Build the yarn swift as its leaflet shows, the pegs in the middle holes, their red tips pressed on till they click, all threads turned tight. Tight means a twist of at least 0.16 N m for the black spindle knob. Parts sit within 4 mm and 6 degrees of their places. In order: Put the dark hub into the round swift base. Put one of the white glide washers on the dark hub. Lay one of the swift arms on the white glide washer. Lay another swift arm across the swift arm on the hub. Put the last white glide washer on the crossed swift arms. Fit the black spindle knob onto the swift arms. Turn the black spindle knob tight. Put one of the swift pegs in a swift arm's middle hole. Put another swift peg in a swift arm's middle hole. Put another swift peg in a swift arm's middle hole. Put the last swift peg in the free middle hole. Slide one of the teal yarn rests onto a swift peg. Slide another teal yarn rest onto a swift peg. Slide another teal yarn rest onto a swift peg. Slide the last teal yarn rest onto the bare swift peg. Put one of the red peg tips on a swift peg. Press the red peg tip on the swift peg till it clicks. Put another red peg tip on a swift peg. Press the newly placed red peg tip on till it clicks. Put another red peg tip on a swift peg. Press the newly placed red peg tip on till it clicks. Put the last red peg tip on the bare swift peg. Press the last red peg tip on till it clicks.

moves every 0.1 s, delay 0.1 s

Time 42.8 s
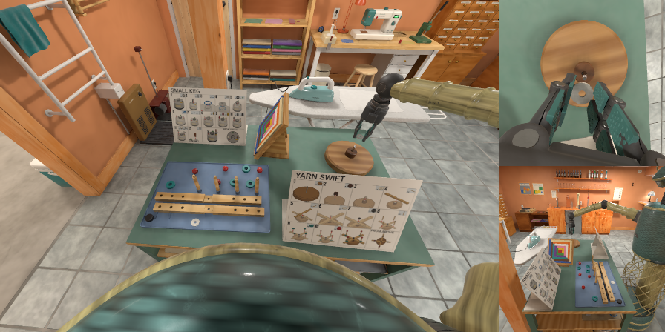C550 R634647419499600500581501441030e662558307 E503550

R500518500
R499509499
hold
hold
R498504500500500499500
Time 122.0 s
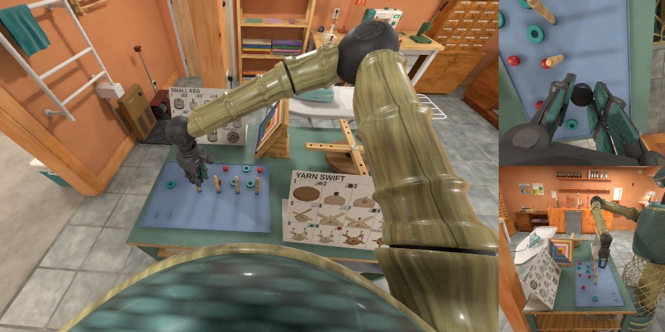C550 R458644358500600500454500411029e568537356 E503550

R556489510499484499500
R555489511499484499500
R554490512500484500500
R554490513500484500500
R555491513500484499500e554502482
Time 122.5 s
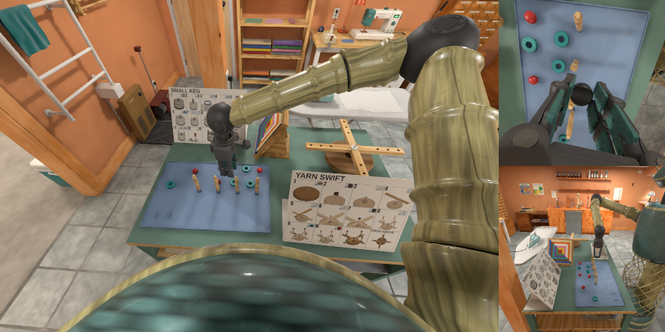C550 R488638364499600500482500402029e598535349 E503550

R555492514499483499500
R554493515499483499500
R553493516500483499500
R553494516500483499500
R554494517500483499500
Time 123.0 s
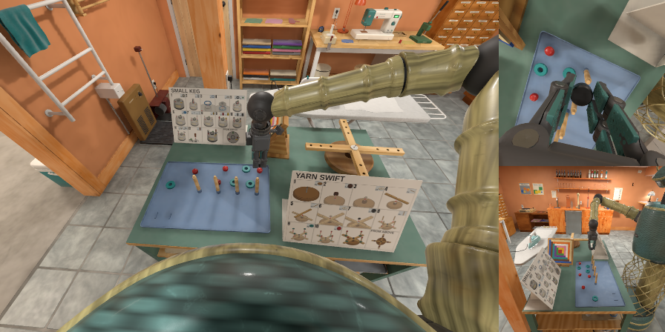C550 R517634372500600500514500401029e625537336 E503550

R553495518500483500500e540509474
R552496519500483500500e538511474
R552497520500483499500e534510475
R552497520500483499500
R552498520500483499500
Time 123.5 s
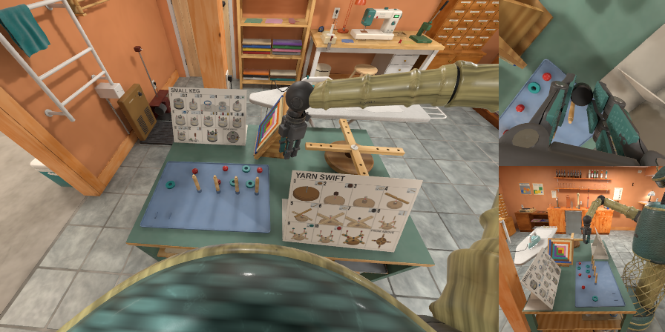C550 R545632382500600500544500410029e644541322 E503550

R552498521500484499500
R551498522500484500500
R551499523500483500500
R551500522501484499500
R552499522501484499500e517511483
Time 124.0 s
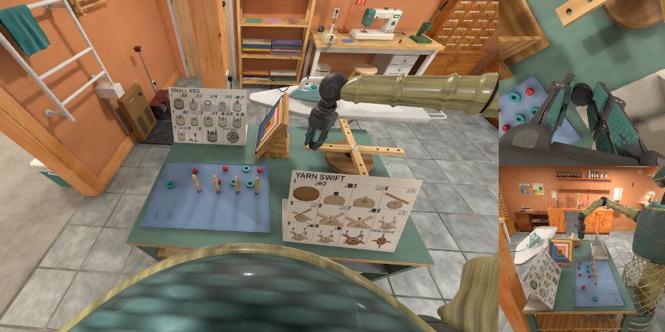C550 R574631394499600500569500428029e656546311 E503550

R552499522500484499500
R551499522500485500500
R550499522500485500500
R551499521500485499500
R550499521501486499500
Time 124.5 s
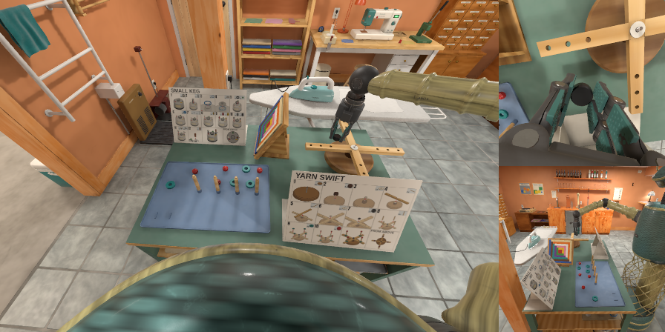C550 R602631405499600499587500451029e662550304 E503550

R550500522501487499500
R551503522500487499500
R550508521500488500500
R542520518501491500500
R533532514501494499500e499517506
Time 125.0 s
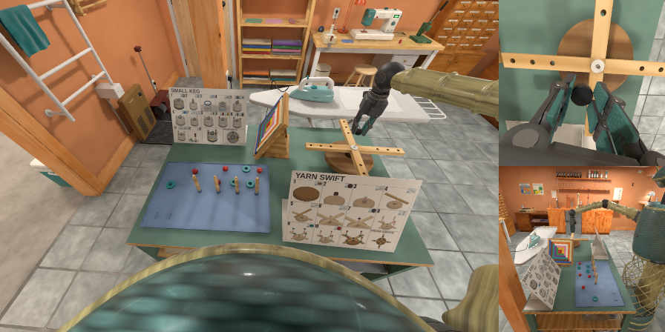C550 R629635416499600500596501471029e663555303 E503550

R521539510e498519507
R509539505e498518507
R502532502
R499520500
R498509499500499500500
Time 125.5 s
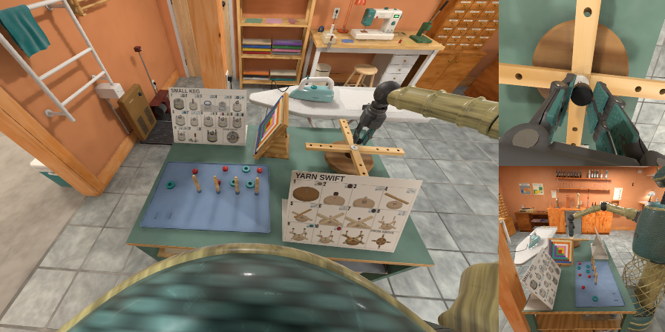C550 R635653419500600500596500473029e662563307 E503550

R498503499500499500500
hold
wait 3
R498498500
hold
hold
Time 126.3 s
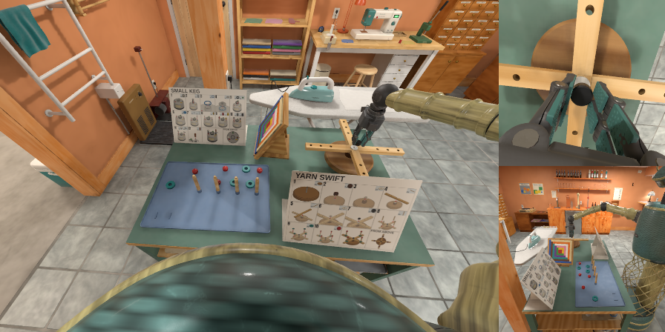C550 R635654419500600500597500474029e662563307 E503550

hold
R498500499502500499500
R498501499505500499500
R498503499506500499500
R499504499504500499500
R499507500
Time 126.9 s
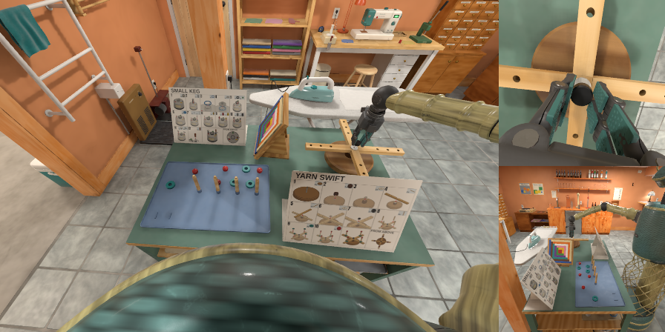C550 R634655419501600506597500474029e664563304 E503550

R499508501501500500500
R499505500
hold
hold
R499499500500511500500
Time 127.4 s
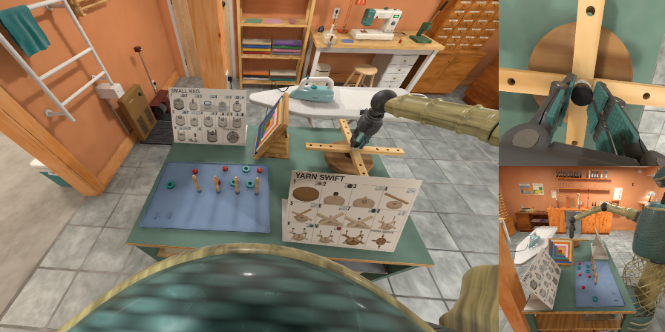C550 R634657419501600508597501474029e664564304 E503550

R499499500500524500500
R499499500500537500500
R499499500500546500500
R499499500500550500500
R499499500500550500500
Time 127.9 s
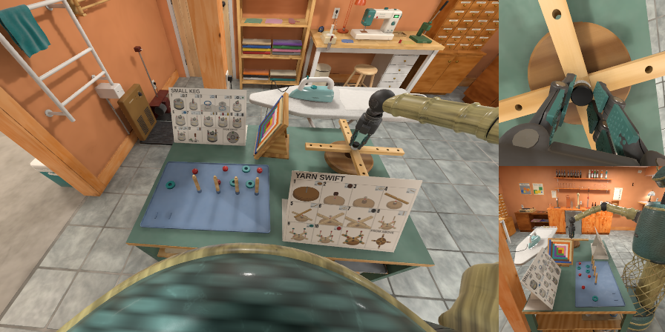C550 R634657419505600505565501424029e662562307 E503550

R499499500500540499500
R499499500500527499500
R499499500500520500500e498501503
R499499500500518500500
R499499500500517500500
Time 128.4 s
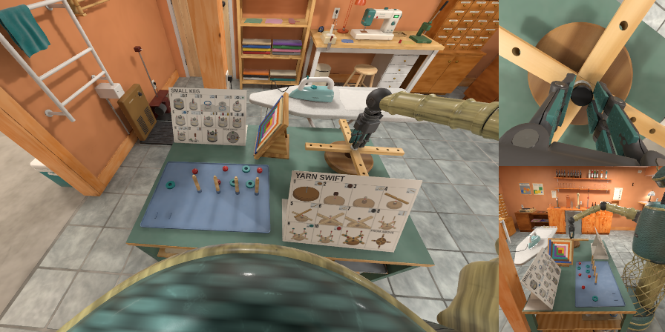C550 R634657419507600501511500401029e661561309 E503550

R499499500500518500500
R499499500500528500500
R499499500500542500500
R499499500500551500500
R499499500500554500500
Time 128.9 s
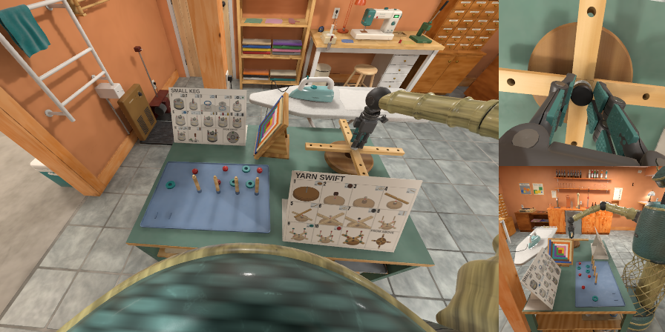C550 R634657419506600497456500410029e659560311 E503550

R499499500500554500500e497501504
R499499500500553500500
R500499500500543500500
R500499500500529500500
R500499500500520500500
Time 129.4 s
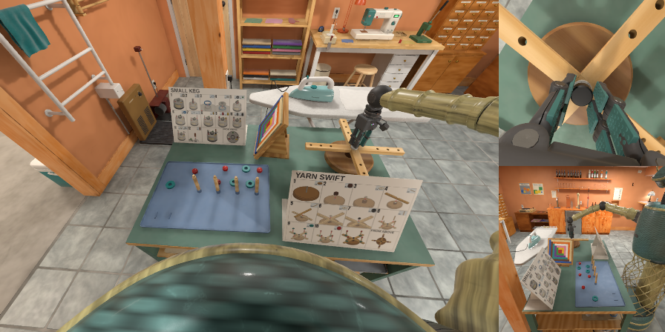C550 R634657419501600493403499478029e658559312 E503550

R499499500500518500500
R499499500500518500500
R499499500500518500500
R500499500500528500500
R500499500500542500500
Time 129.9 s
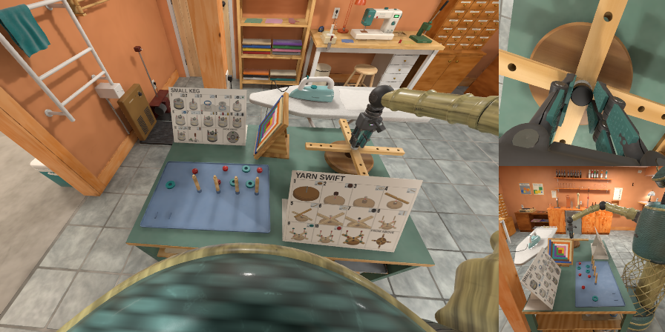C550 R634657419498600493401499513029e658558312 E503550

R500499500500551500500
R500499500500553500500
R500499500500554500500e504498495
R500499500500552499500
R500500499500551500500
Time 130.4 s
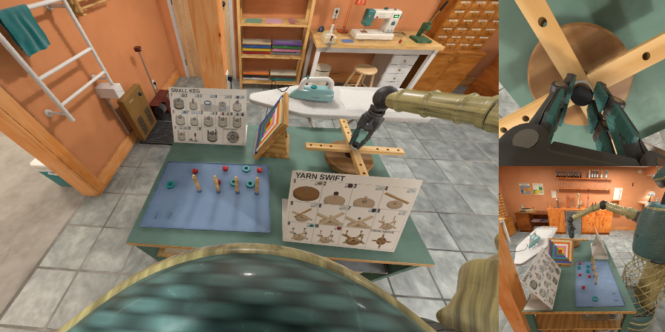C550 R634657419492600497452499588029e659557310 E503550

R499500499500552500500e500487497
R499500499499551500500e490471505
R499500499499551500500e480456511
R499500499499551499500e478459512
R499499499499551499500e476463513
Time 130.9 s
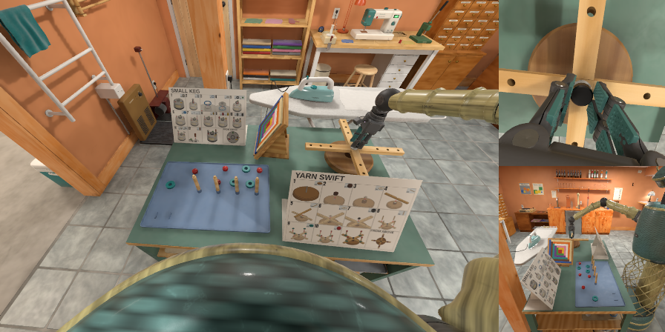C550 R634658419492600505544500590029e653542312 E503550

R500499499499544499500e474466514
R500499499499529499500e479476512
R500499499499515499500e486486508
R500499499499510500500
R500499499499509500500
